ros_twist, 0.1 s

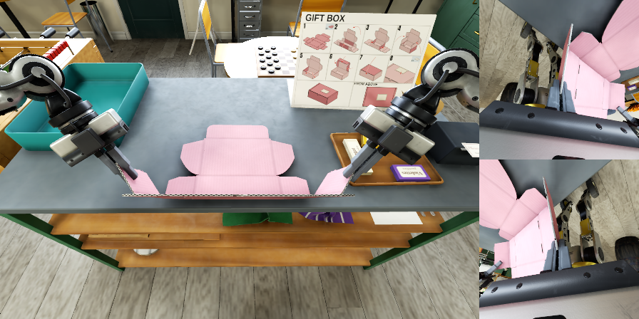R 356 -223 998, -30 46 -84, -52 -82 -26, 2. L 360 225 987, -31 -45 -84, 52 -82 24, 2. Base. Head 0 52. Camera 115 0 1346, 62 0 -78, 0 -100 0

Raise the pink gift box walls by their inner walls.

right_twist: {linear: {x: 0.032, y: 0.022, z: -0.009}, angular: {x: -0.26, y: -0.51, z: 0.44}}
right_gripper: {position: 0.000}
left_twist: {linear: {x: 0.039, y: -0.027, z: -0.005}, angular: {x: 0.27, y: -0.49, z: -0.44}}
left_gripper: {position: 0.000}
cmd_vel: {linear: {x: 0.000, y: 0.000}, angular: {z: 0.00}}
head: {pan: 0.00, tilt: 0.00}
